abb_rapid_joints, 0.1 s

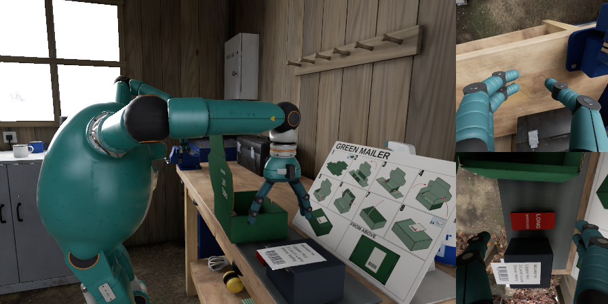R joints 53 99 -40 91 101 -89 8, 413 -522 114, 0 2 -100, 100 4 0, 126, tips 0 -74 145, 12 73 147, -12 73 147. L joints 37 128 -27 133 105 -58 -66, 339 399 147, 24 8 -97, 22 97 13, 39, tips 0 28 145, 12 -28 147, -12 -28 147. Torso joints 468. Base. Camera 92 -1129 375, 29 94 -16, 96 -29 1
T_ROB_R: MoveAbsJ [52.8,99.0,-39.5,91.1,101.4,-89.1,8.0], vmax, fine, tool0;
T_ROB_R: g_MoveTo 126.1;
T_ROB_R: Set_thumb [0.0,-74.2,145.4];
T_ROB_R: Set_index [11.5,73.3,146.5];
T_ROB_R: Set_middle [-11.5,72.5,147.0];
T_ROB_L: MoveAbsJ [37.0,128.2,-27.3,133.4,105.4,-58.4,-66.3], vmax, fine, tool0;
T_ROB_L: g_MoveTo 38.8;
T_ROB_L: Set_thumb [0.0,28.3,145.5];
T_ROB_L: Set_index [11.5,-27.6,146.5];
T_ROB_L: Set_middle [-11.5,-27.5,146.7];
Set_torso [468.2];
Set_base [0.0,0.0,0.0];

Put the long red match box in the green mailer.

T_ROB_R: MoveAbsJ [53.3,98.3,-39.6,89.7,100.4,-89.8,8.7], vmax, fine, tool0;
T_ROB_R: Set_thumb [0.0,-74.3,145.3];
T_ROB_R: Set_index [11.5,73.2,146.1];
T_ROB_R: Set_middle [-11.5,73.3,147.0];
T_ROB_L: MoveAbsJ [37.1,128.4,-27.6,133.4,105.5,-58.2,-66.4], vmax, fine, tool0;
T_ROB_L: g_MoveTo 39.0;
T_ROB_L: Set_thumb [0.0,28.3,145.3];
T_ROB_L: Set_index [11.5,-28.3,146.2];
T_ROB_L: Set_middle [-11.5,-27.8,146.8];
Set_base [0.1,0.0,0.0];
